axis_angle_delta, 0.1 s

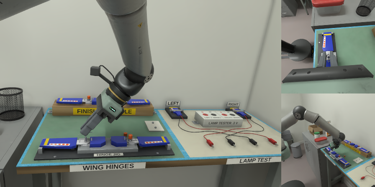R 537 -237 63, -1 62 -78, 100 2 0, 11. Base. Camera -27 -258 356, 93 -21 -30, -19 -98 9

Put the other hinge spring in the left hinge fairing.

position: 0.0 0.0 -0.6; gripper: 0.0
